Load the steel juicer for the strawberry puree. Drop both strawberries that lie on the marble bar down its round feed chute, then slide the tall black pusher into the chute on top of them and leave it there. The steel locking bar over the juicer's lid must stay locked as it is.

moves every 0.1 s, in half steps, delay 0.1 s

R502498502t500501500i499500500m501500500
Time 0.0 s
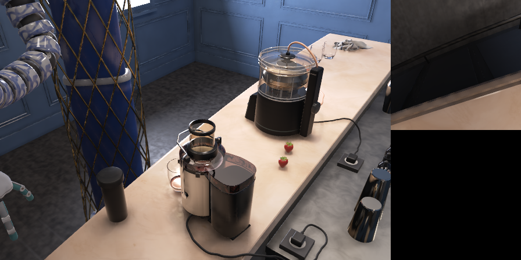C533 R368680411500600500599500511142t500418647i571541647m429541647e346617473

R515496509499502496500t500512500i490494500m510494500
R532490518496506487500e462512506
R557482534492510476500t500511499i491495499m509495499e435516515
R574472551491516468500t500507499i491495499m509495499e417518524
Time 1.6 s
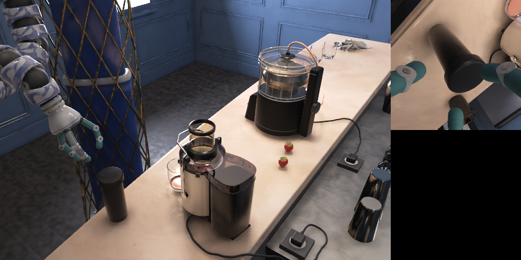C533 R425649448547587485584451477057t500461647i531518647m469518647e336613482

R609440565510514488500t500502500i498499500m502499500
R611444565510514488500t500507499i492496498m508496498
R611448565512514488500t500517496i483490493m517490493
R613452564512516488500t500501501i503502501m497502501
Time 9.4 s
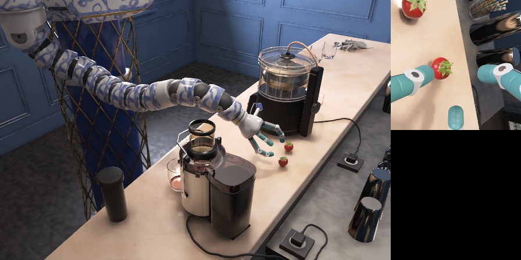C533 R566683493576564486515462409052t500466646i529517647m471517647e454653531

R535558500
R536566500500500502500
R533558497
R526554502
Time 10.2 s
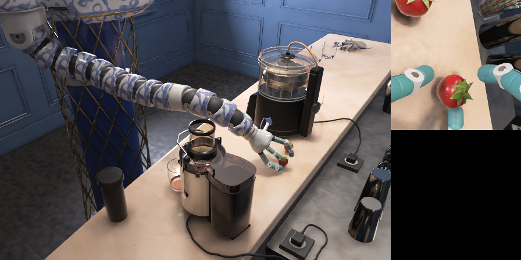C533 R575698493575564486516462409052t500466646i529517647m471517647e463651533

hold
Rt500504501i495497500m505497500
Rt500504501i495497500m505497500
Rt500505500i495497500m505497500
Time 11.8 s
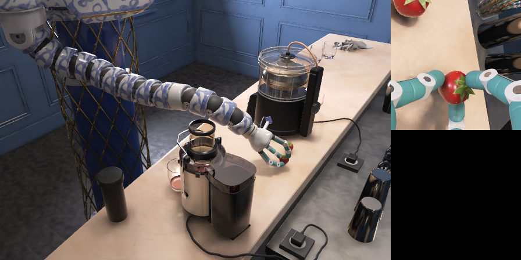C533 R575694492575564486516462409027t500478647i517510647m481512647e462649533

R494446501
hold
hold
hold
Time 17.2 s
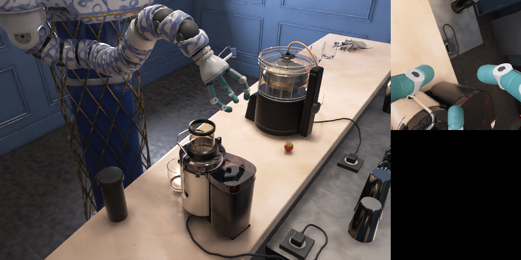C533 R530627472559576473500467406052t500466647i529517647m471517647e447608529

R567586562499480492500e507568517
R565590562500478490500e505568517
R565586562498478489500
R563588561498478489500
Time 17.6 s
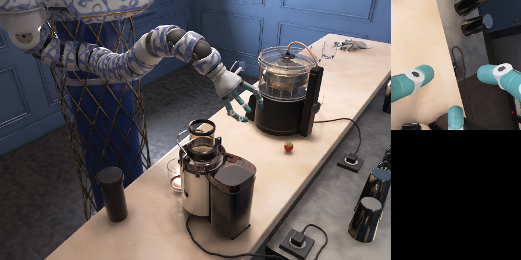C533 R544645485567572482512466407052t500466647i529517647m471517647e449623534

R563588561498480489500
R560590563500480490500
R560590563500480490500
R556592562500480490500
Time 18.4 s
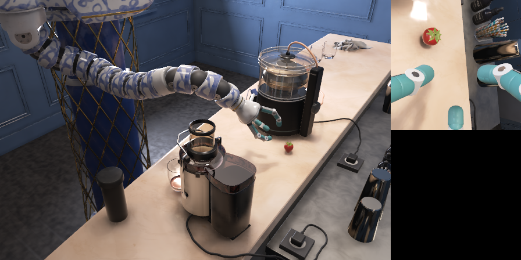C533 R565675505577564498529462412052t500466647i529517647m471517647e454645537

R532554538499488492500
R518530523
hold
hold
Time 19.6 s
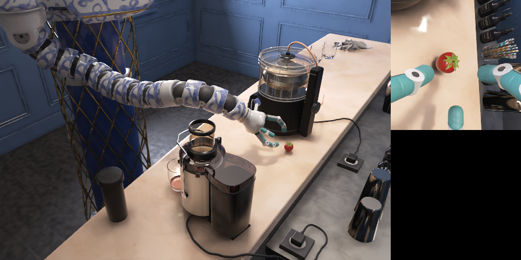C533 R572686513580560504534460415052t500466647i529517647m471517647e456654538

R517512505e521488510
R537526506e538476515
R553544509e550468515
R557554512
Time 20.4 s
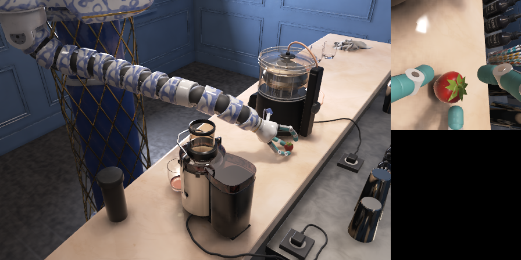C533 R586699514580560504534460415052t500466647i529517647m471517647e469645537

hold
Rt500506500i495497500m505498500
R497496504m505497500
Rt500506500i495497500
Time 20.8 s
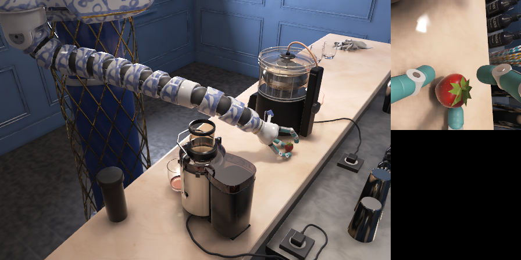C533 R586700514580560504534460415047t500469647i527516647m473516647e469645537

Rt500506500i495497500m505497500
Rt500506500i495497500m505497500
Rt500506500i495497500m505497500
Rt500506500i495497500m505497500
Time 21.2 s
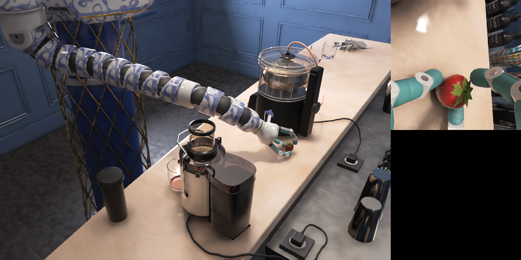C533 R586700514580560504534460415033t500476647i521512647m478512647e469645537

Rt500501500i495497500m502499500
Ri495497499m500500499
Rt500504498i497498498m504497498
R498494502t500507498i496497498m507496498
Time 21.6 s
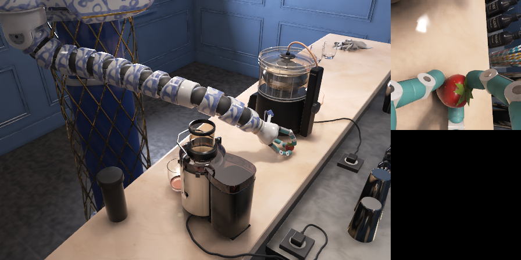C533 R586700514580560504534460415028t500478647i517510647m479512647e469645537

R496478501i496498498m507496498
R494456499m506496498
R492436499
R490428496
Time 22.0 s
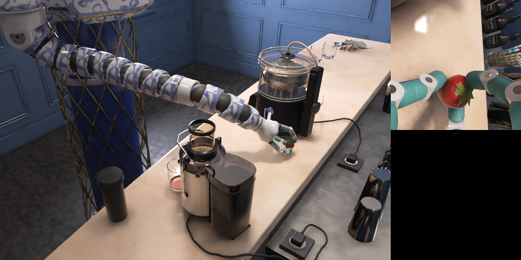C533 R586694514580560504534460415026t500480647i517510647m480512647e469642538

R492446497
R494472501
hold
R498496502
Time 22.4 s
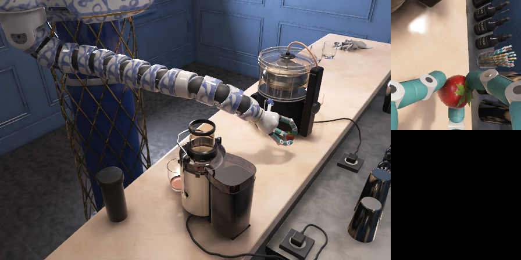C533 R585687513580560504534460415026t500480647i517510647m480512647e468639539

hold
hold
hold
R484480487500504502500e495478505
R468460472501510504500e486462510
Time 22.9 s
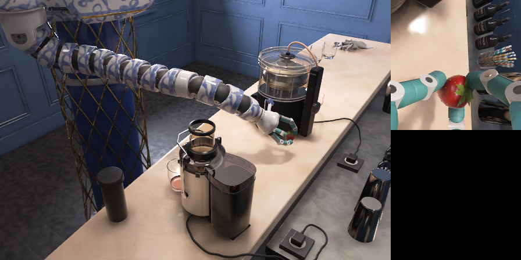C533 R585687513580560504534460415026t500480647i517510647m480512647e468638539

R450434457503516507500
R436422445505520509500
R428414437504522511500
R424410434504524511500
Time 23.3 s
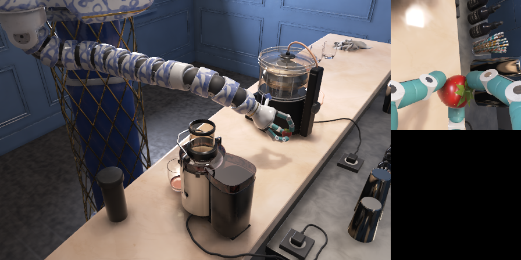C533 R576676505578563498527463411026t500480647i517510647m480512647e463627541

R422408434502526511500
R420410436502526511500
R418410435502526511500
R418406435502526511500
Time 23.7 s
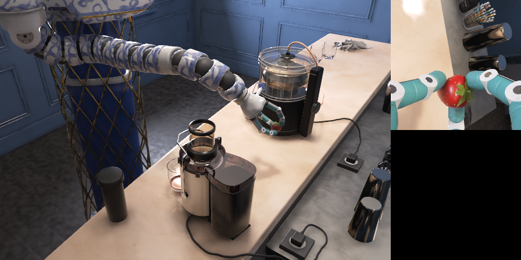C533 R564662494573567489518466408026t500480647i517510647m480512647e459618542

R415410439504526511500
R415408439503526509500
R417408441503526509500
R417410439503526509500
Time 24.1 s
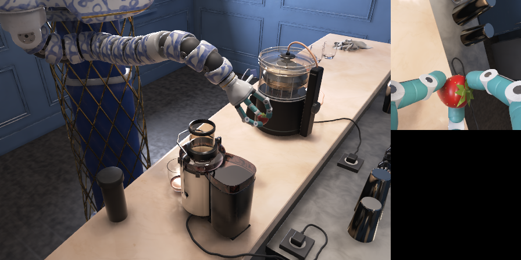C533 R548644481566572478503469405026t500480647i517510647m480512647e453608540

R415408437503526509500
R413412439505526509500
R413414437503528509500
R411420436503528509500
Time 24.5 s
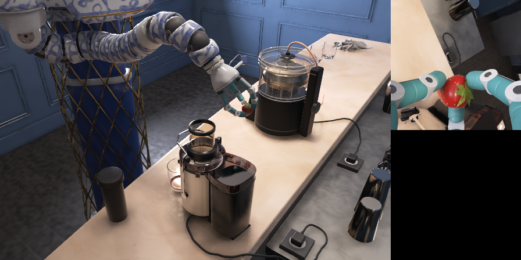C533 R535631471560575471492470405026t500480647i517510647m480512647e450602537

R408434434503528509500
R402448431503530509500
R400474430503530509500
R402504433504530511500
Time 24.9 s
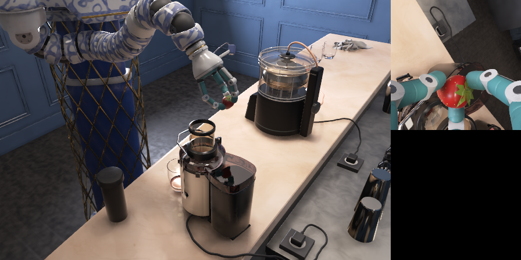C533 R519619459550578463477471407026t500480647i517510647m480512647e447595531

R418524444505526509500
R440530461503518507500e485534467
R465522480501510504500e490528478
Re494518487
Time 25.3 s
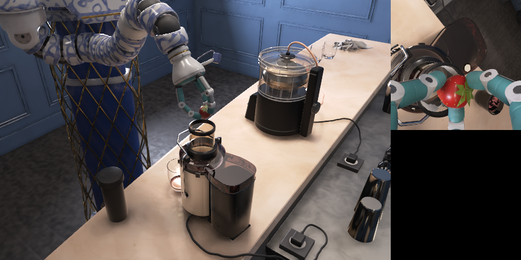C533 R504622448540581458464472411026t500480647i517510647m480512647e443597526

hold
hold
Rm505495497
Rt500504498i497498498m504496498
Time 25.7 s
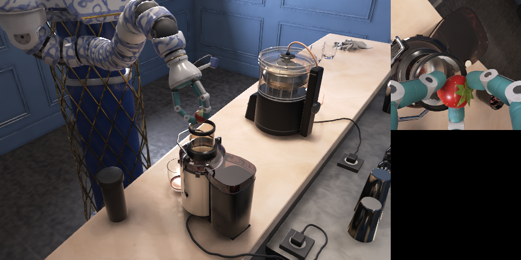C533 R502623447538582457463471412026t500480647i517510647m480512647e443599524

Rt500501499i499499499m502499499
Rt500499500i501500500m499501500
Rt500497500i503502500m497502500
Rt500495500i504503500m496503500
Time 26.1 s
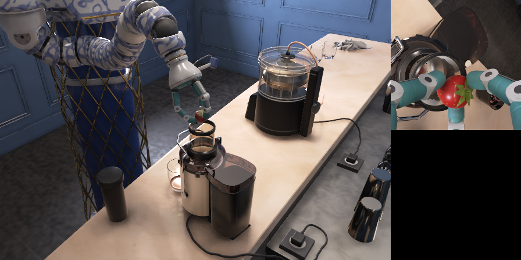C533 R502623447538582457463472412029t500478647i518511647m479513647e443599524

Rt500489500i509506500m491505500
Rt500491500i508504500m494503500
Rt500495500m497501500
hold
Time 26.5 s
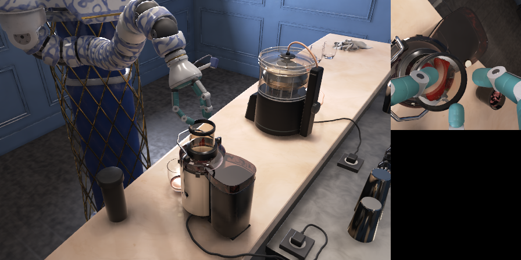C533 R502623447538582457463472412045t500469647i525515647m473516647e443599524

hold
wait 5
R499498506
hold
hold
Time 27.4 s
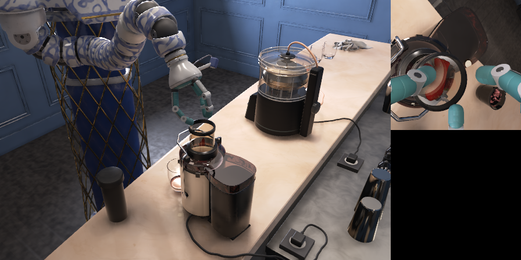C533 R502623447538582457463472412048t500468647i528516647m473516647e443599524

hold
R492480488497500491500t500496500i503502500m497502500
R484462473495498483500t500484500i513508500m486507500e467500478
R471456457492498478500t500473500i523514500m477513500e449518457
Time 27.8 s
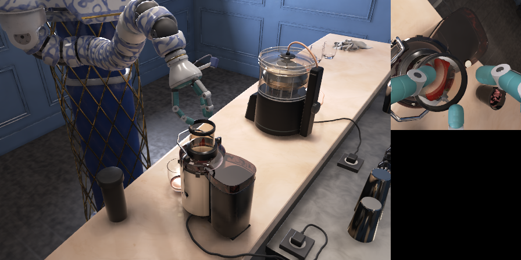C533 R502622446540581457462472412051t500466647i529517647m471517647e441599523

R462464449492496478500t500477499i521512499m479512499e437532441
R457472444490496478500i514508499e425548428
R459478455491496480500e418556421
R457490466492496485500e416558419
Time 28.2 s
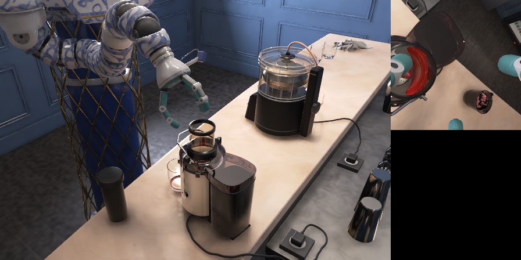C533 R496615436551572453460472413101t500441647i551529646m449529647e429606511

R457500479496496489500e416554423
R458502485495496491500e419546429
R458506485497496491500e420540436
R454506484497496491500e419534438
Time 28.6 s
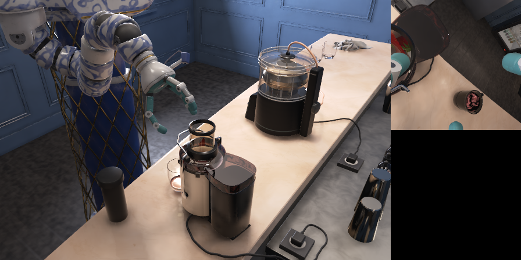C533 R489615432557566451459472413104t500440646i552530646m448530646e414615499

R443516488497496493500e404538435
R430524494497496495500e388542432
R419536498498496498500e375542436
R414548504500496502500e372542444
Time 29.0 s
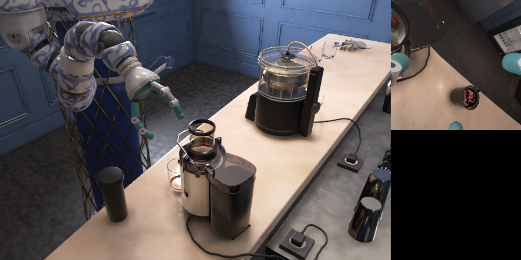C533 R480617430560564451459471413104t500440646i552530646m448530646e401620491

R409556509499498504500e370538452
R404568514501498506500e369538459
R401574520501498508500e369534472
R399580521502500511500e376534479
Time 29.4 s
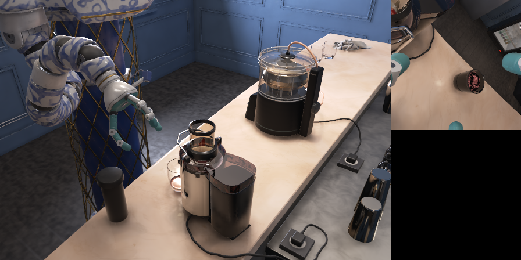C533 R464627431559564451461469413104t500440646i552530646m448530646e378627482

R401578524504500513500e385528487
R407574521504502513500
R417570520506502515500
R430562521506502513500e441526492
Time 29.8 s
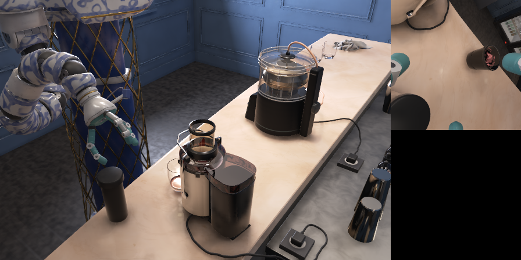C533 R447641434554568451463467413104t500440646i552530646m448530646e357632480

R442552519504502513500e462536487
R457538513505502509500e482534485
R476520508503500507500
hold
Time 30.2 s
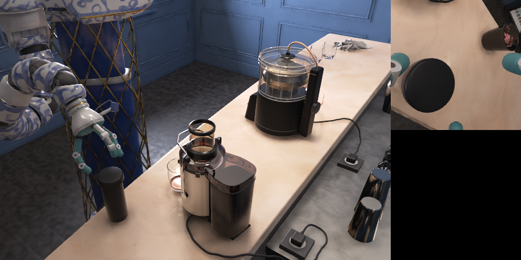C533 R434652438548574452464466413104t500440646i552530646m448530646e348639478

hold
R502498502
hold
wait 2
R506498503
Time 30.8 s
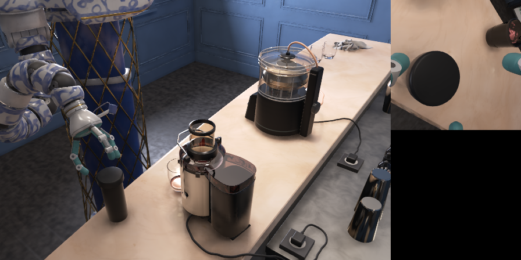C533 R434653438547574453464467413104t500440646i552530646m448530646e348639478

hold
R506500503
hold
hold
hold
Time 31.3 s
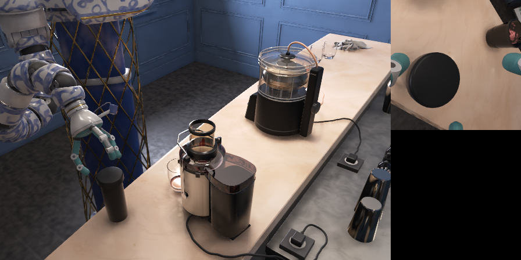C533 R434653438547574453465467413104t500440646i552530646m448530646e348639478

R506520499
R509544495
R513564494
R513570494t500508500i495497500m505497500
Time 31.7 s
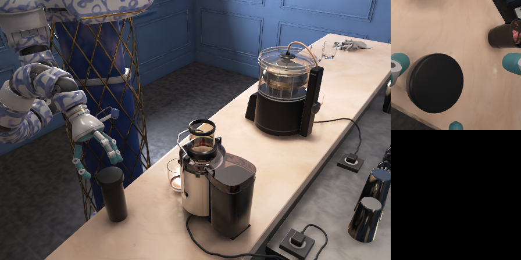C533 R435658437547574452464467413104t500440646i552530646m448530646e349641479

R511566494
R509556493i495497500m505497500
R509538497t500501500i495497500m504497500
Re512530502
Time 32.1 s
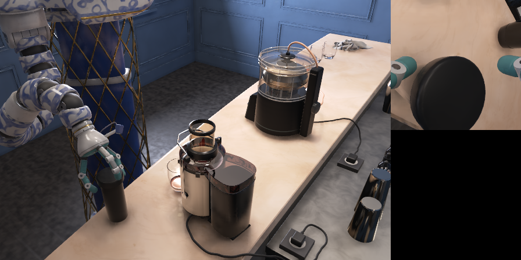C533 R437670435547574453465467413091t500448646i546527646m454527646e349651481

hold
Rt500502500
Rt500502500i496497500m505498500
Rt500504500i495497500
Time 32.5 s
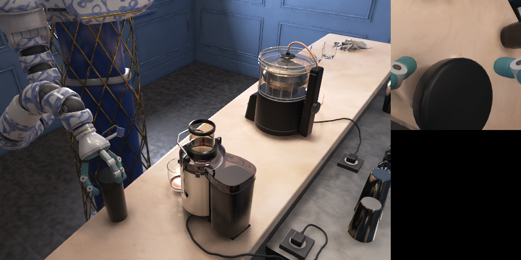C533 R437671435547574452465467413087t500448646i544526646m455525646e350653481

Rt500505500m505498500
Rt500505500i496498500m504497500
Rt500505500i496498500m504497500
Rt500505500i496498500m504497500
